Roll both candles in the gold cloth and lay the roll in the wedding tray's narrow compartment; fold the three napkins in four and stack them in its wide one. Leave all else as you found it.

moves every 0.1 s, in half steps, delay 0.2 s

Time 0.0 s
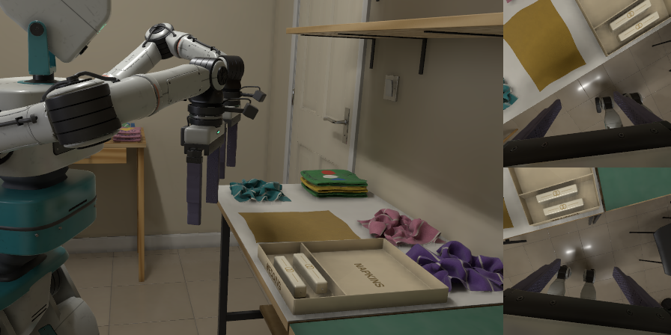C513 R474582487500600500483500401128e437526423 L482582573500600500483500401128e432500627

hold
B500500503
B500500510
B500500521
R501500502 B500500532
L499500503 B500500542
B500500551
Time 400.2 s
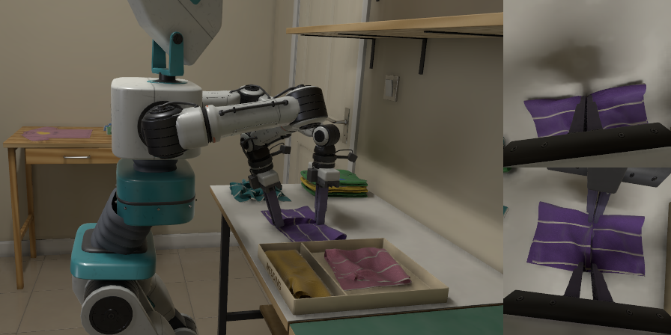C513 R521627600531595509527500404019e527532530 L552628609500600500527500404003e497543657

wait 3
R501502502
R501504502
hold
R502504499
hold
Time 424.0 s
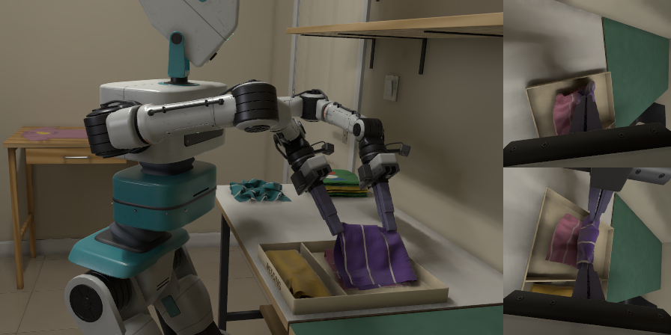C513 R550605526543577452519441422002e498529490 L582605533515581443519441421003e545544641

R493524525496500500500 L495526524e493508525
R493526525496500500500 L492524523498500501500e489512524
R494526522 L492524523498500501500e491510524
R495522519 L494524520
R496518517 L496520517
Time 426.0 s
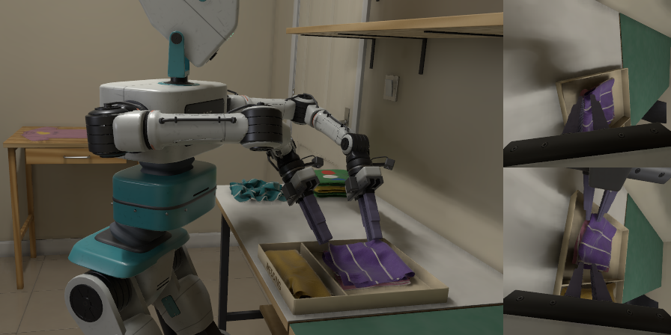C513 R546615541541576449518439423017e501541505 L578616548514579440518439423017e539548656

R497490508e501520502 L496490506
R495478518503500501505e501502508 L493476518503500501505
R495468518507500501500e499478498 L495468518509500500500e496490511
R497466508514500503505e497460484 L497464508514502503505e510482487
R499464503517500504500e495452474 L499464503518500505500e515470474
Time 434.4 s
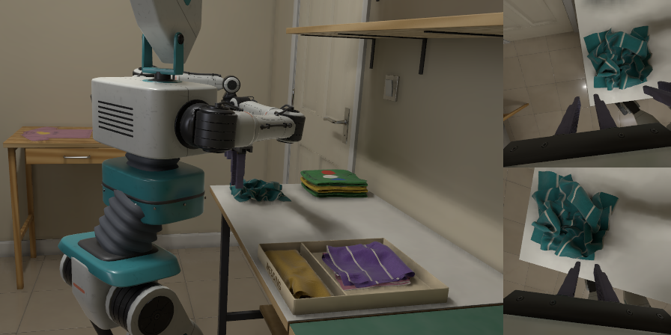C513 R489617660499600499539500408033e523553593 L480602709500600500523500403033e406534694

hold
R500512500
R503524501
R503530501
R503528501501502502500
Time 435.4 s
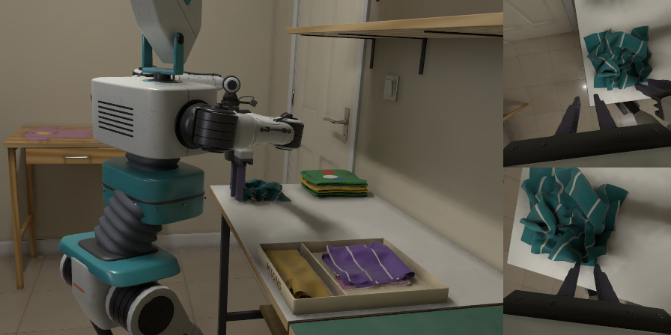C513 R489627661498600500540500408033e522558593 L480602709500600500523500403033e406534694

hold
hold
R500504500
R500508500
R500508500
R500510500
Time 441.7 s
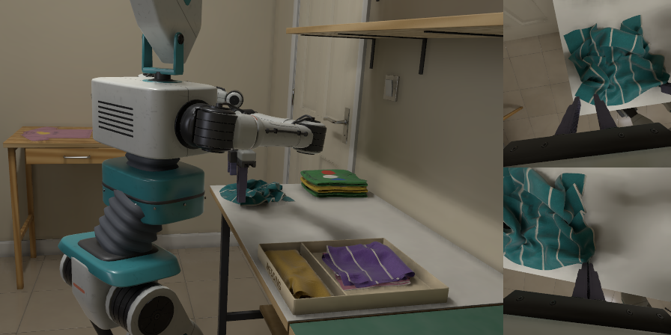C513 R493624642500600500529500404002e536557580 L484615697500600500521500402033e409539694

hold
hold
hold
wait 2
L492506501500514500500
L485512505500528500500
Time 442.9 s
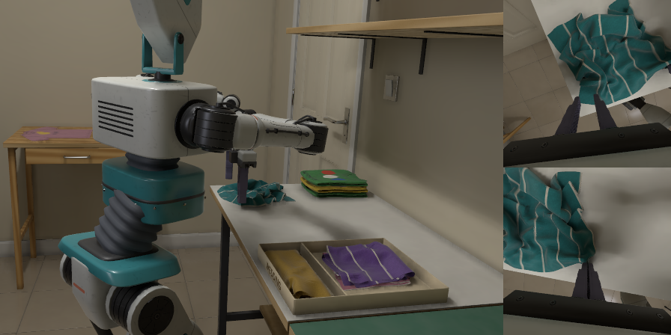C513 R494624641499600500528500404002e537557579 L481618698500600500499500400033e406540695

L483516505500528500500
L488520503500518500500
L494524501
L496524500
L497522499
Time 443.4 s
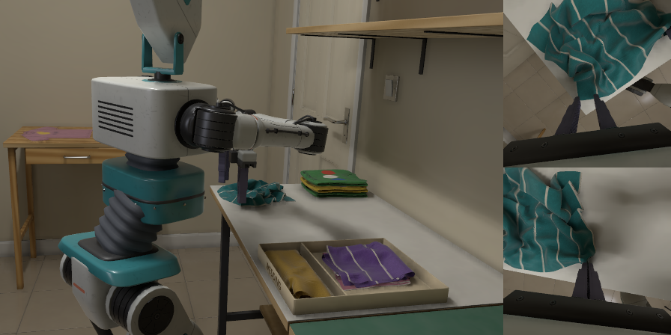C513 R494624641500600500528500404002e537557579 L476623699499600500474500403033e403543696

L499514498
hold
L500500500
hold
hold
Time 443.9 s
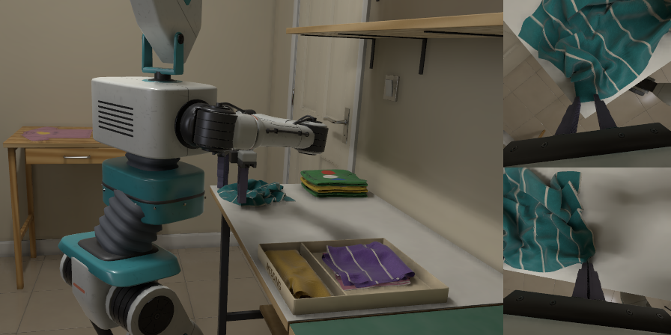C513 R494624641500600500528500404002e537557579 L476627698499600500474500404033e403545696

L500504500
L500506500
L500508500
L500508500
L498510501
R500500500
hold
L498510501501500502497
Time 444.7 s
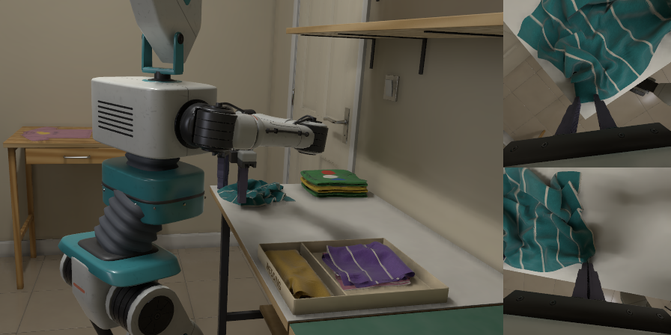C513 R493624641500600500528500404002e537557579 L476628698500600500474500404033e403545696

hold
L498508501
hold
hold
hold
L497508499500500500495
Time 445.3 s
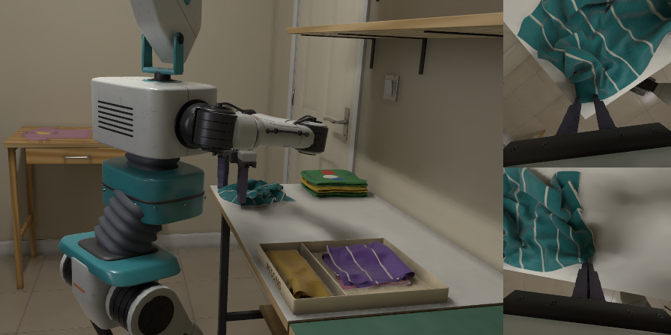C513 R493624641500600500528500404002e537557579 L476628698499600500474500404030e403545696

hold
L498510501501500502496
hold
L498508501500500500495
hold
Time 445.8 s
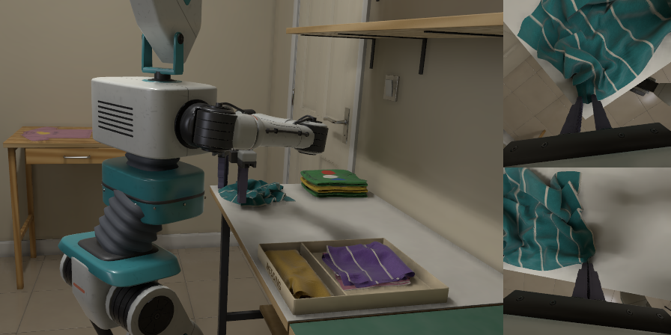C513 R493624641500600500528500404002e537557579 L476628698499600501474500404022e403545696

L498510501501500502496
hold
L497508499500500500496
hold
L498510501501500502497
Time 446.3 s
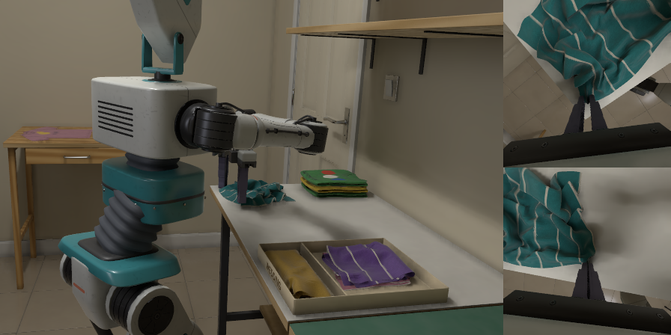C513 R493624641500600500528500404002e537557579 L476628698499600501473500404009e403545696

hold
hold
hold
L498508501
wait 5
L498510501
hold
L498508501
hold
hold
hold
L498510501
hold
L498508501
hold
hold
hold
L498510501
hold
L498508501
hold
hold
hold
L498510501
hold
hold
L498508501
hold
hold
hold
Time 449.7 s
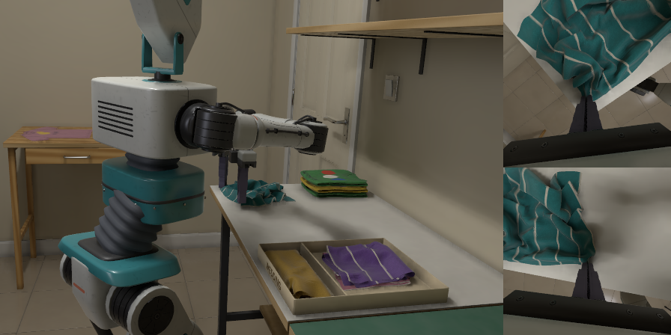C513 R493624641500600500528500404002e537557579 L476628698499600501473501404003e403545696

hold
L498510501
hold
hold
L498508501
hold
hold
hold
hold
L498510501
hold
hold
L498508501
hold
hold
hold
hold
L498510501
hold
hold
hold
hold
L500502500
L498504501
hold
hold
L498502501
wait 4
L501500497499498498500
L503498497497494499500
L502496495497494499500
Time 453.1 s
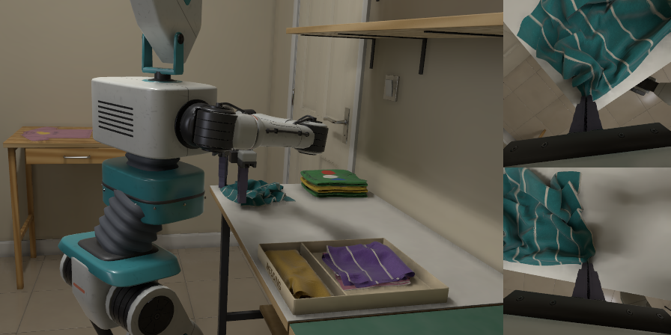C513 R494624641500600500528500404002e537557579 L476628698499600501474501404002e403545696

L504494494499494498500
L507488495500490500500
L510482493500486500500
L512478493500484500500
L510480493500486500500
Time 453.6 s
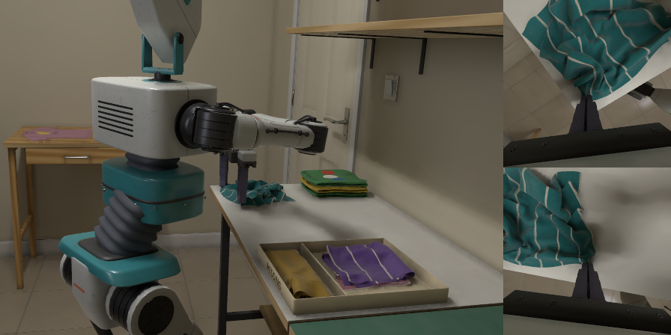C513 R493624641500600500528500404002e537557579 L477626697500600500481500402002e403545696

L505488496500492500500
L502496499
hold
hold
R508474492500496500500 L502476490500490500500
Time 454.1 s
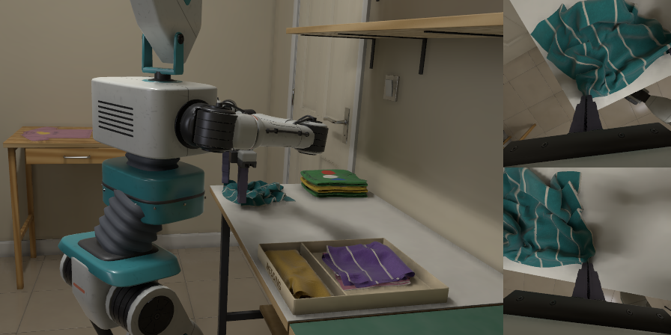C513 R493624641500600500528500404002e537557579 L478623696500600500489500401002e404543696

R516448487500494500500 L504450483500482500500
R519436483500492500500 L505440482500478500500
R519438483499492498500 L504442483500478500500e501472497
R520440485499492498500 L504442483500478500500e505468496
R519438483500490500500 L503440481501480502500e507468495
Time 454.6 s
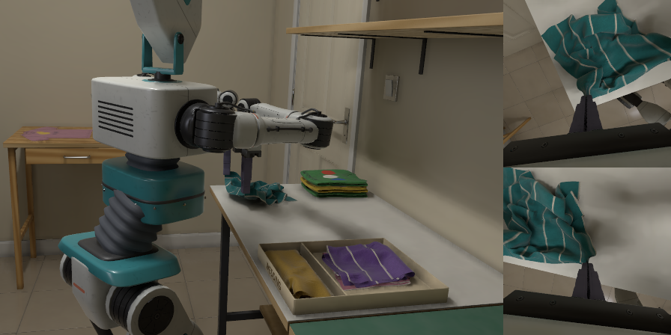C513 R497613638500600500533500405002e539552577 L479613693500600500503500400002e404540695

R521430482500488500500 L501432478500480500500
R523424483500488500500e511450480 L500424476500478500500
R523422483498488501500e509436476 L498422475498478501500
R523420483498486501500e505428476 L500420474498478501500
R525420483499486498500e502434475 L498420475500478500500
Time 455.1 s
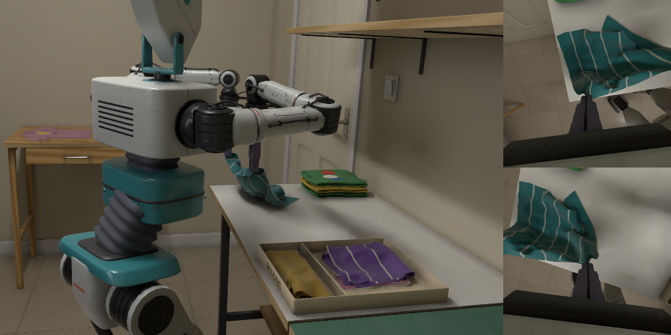C513 R503592633500600501543501410002e543538570 L480592686500600500525500403002e405530694

R524420481499486498500e499434472 L497420473501478502500
R524422481500486500500e495432469 L497422473501478502500
R523422483500486500500e491430469 L500422474500480500500
R519426488500488500500e487438475 L499426478498482501500
R515430489498490501500e482444479 L498430481498486501500
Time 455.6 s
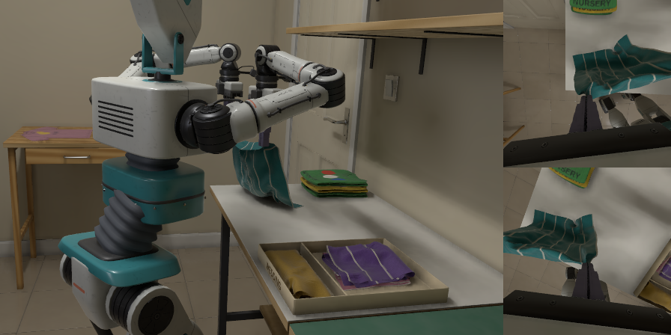C513 R510570628500600501555500416002e543520562 L479570679500600501544501410002e407519690

R514432492498490501500e479448483 L497432484500486500500e505462481
R514432492500490500500e477446482 L497432484500486500500e500450474
R512432493501490497500e472444481 L497432484500486500500e501446471
R514432492499490498500e468444481 L497432484500486500500e501446467
R514432492500488500500e468452486 L497434484500488500500e502448464
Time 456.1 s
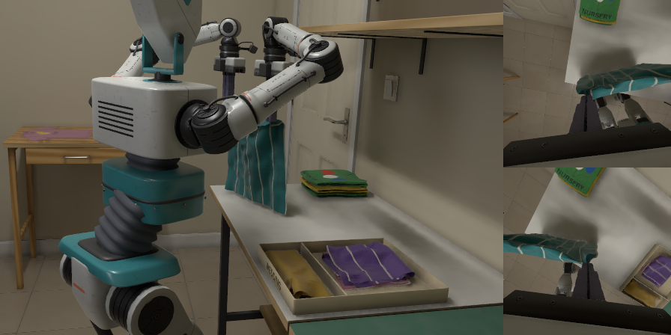C513 R513553626500600500562500422002e538508558 L479553675500600500555500417002e408510686

R512436493500490500500e472462490 L497438484500488500500e502450464
R507462495e482476495 L500460489500492500500e500468476
R502488499
R501500502500498500500
hold
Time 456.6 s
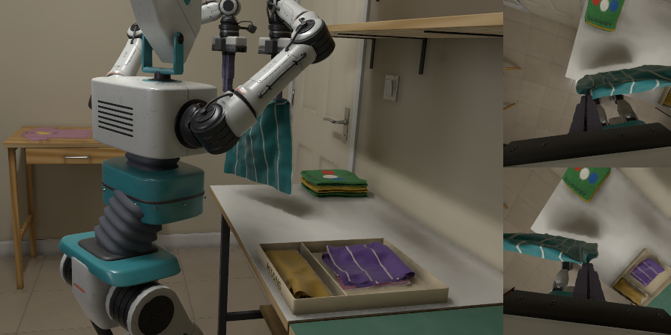C513 R516538624500600500568500426002e531496555 L478538671500600500563500422002e408497677

hold
hold
hold
hold
hold
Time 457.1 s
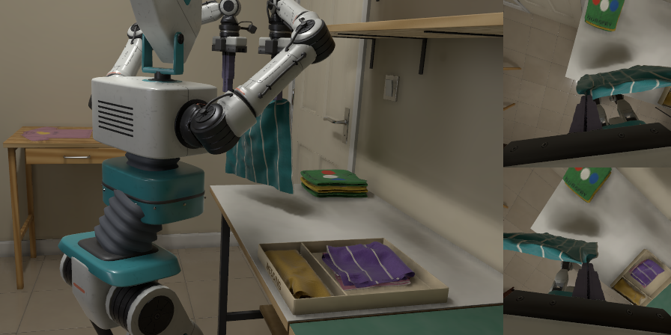C513 R516538624500600500568500427002e531496555 L478538671500600500563500422002e408497677

hold
hold
hold
hold
hold
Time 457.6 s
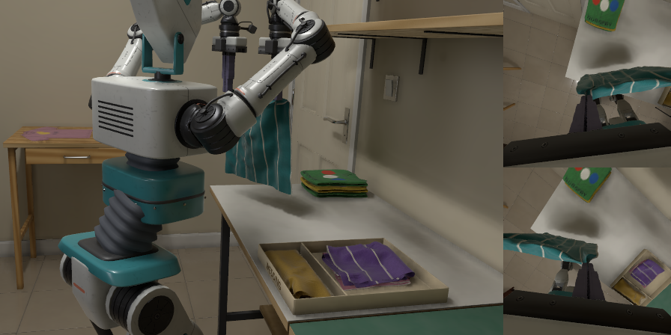C513 R516538624500600500568500427002e531496555 L478538671500600500563500422002e408497677

hold
hold
hold
hold
hold
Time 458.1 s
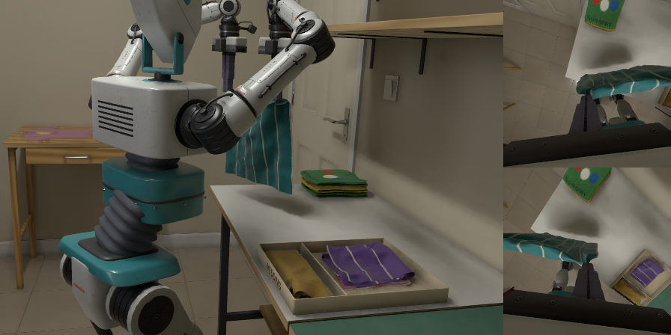C513 R516538624500600500568500427002e531496555 L478538671500600500563500422002e408497677

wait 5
B500500499
B500500492
B500500479
R501500497 B500500464
L504500498 B500500451
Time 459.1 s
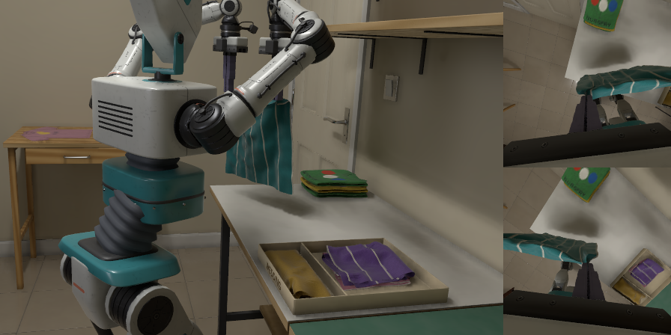C513 R517538623500600500567500426002e531496554 L480538670500600500562500421002e409497677

B500500441
R502500499 B500500433
B500500429
R501500497500502500500 B500500427
B500500429
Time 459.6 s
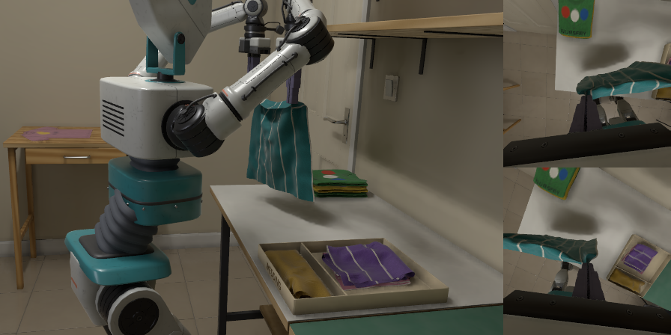C513 R528538599500600500547500412002e525496528 L503538655500600500541500409002e437497678

B500500433
B500500441
B500500451
R499500503 B500500463
B500500476
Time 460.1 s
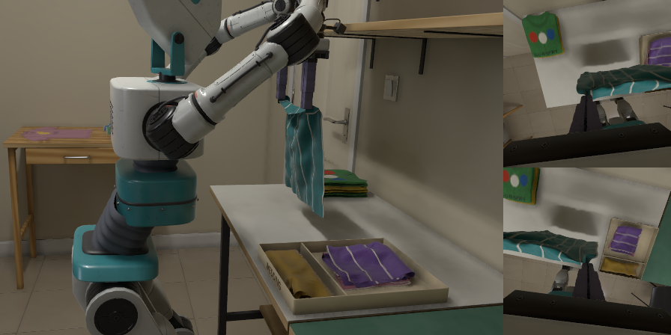C513 R533538576500600500526500403002e515496509 L521538635500600500520500402002e460497674

hold
R499500503 L497500503
hold
R501500502
hold
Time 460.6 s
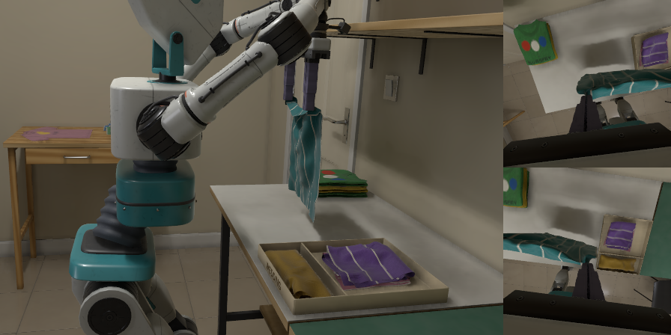C513 R533538570500600500520500402002e511496503 L525538630500600500514500401002e468497671

hold
hold
hold
hold
hold
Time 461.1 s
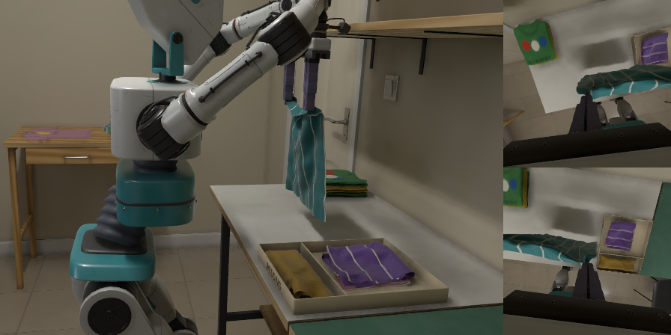C513 R533538570500600500520500402002e511496503 L525538630500600500514500401002e468497671

hold
hold
hold
hold
hold
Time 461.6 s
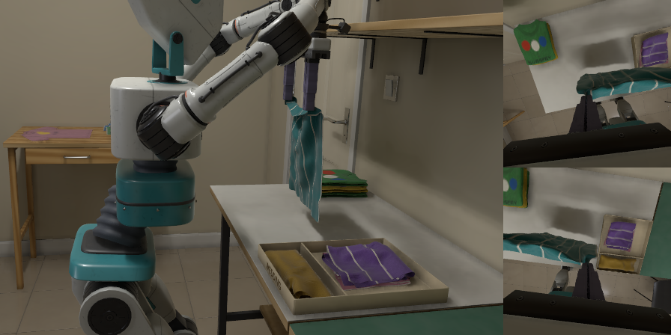C513 R533538570500600500520500402002e511496503 L525538630500600500514500401002e468497671

hold
hold
hold
R497500499 L496502500
R484506498500498500500 L480510498500498500500
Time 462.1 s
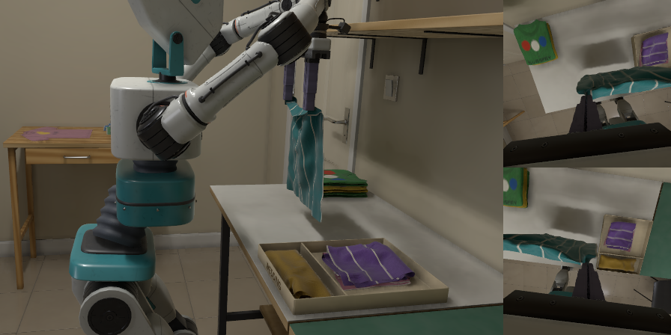C513 R533538570500600500520500402002e511496503 L525538630500600500514500401002e468497671

R469514498500496500500 L462518497500496500500
R461516500500494500500 L451522497500494500500
R460516498500494500500 L449522498
R462516497500496500500 L451522497498496501500
R462516497501496502500 L451522497498494501500
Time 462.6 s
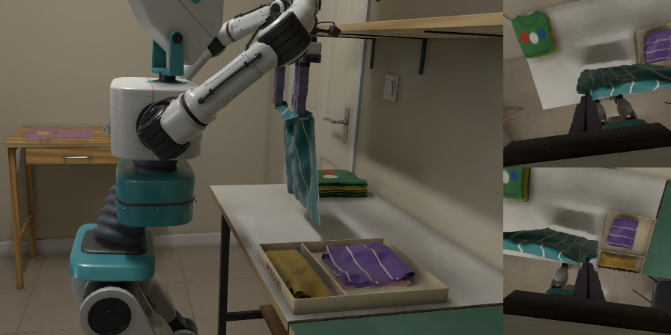C513 R526541570500600500524500403002e510496500 L516543630500600500517500402002e463499676

R462516497499494503500 L451522497501494502500e469502520
R464516498498494501500 L455522496501496502500
R473516499e494496492 L467520495
R481518497e496498491 L481520495
R488518497501500502500e500502491 L486520497
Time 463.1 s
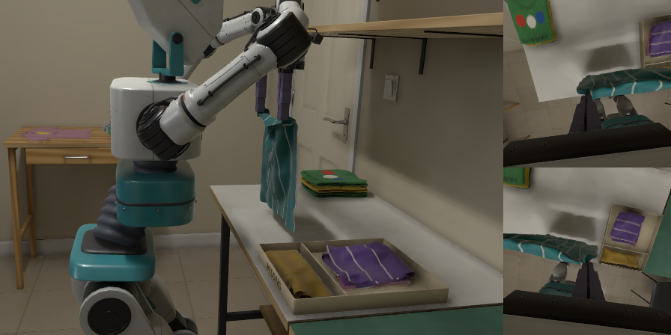C513 R516546569500600500528500404002e510497497 L503549629500600500521500402002e456500682

R489520496 L488520498
R488520498 L488518498
R488520498 L488518498
R497520499 L497520499
R507520501 L507522501
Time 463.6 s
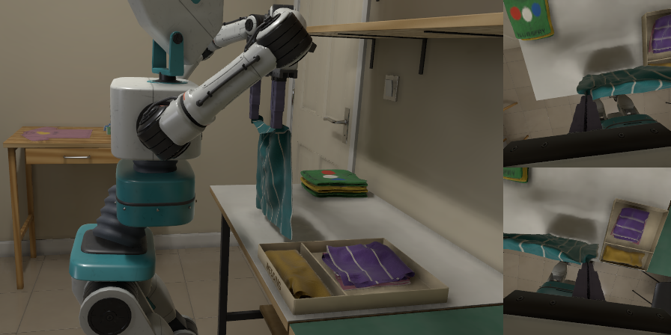C513 R512552568500600500528500404002e510497495 L499554628500600500521500402002e454502685

R512520502 L512522502
R512520503 L512520503
R517516504 L517516504
R524512505 L524510505
R528508505 L527508506
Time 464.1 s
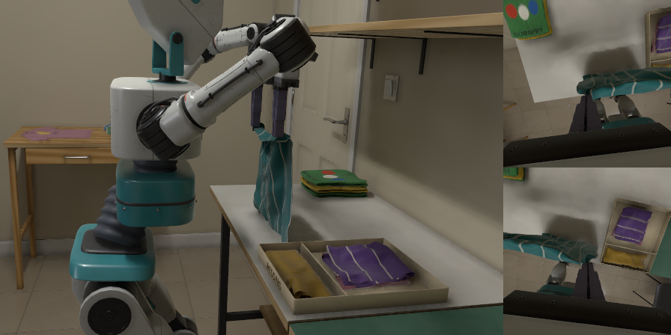C513 R515557569500600500528500404002e512499495 L502560628500600500521500402002e455504686

R527508506 L527508506
R527508506 L527508506
R527510506e503502507 L528508505
R532514508 L531514506499500498500
R536518508 L536520508e515504494
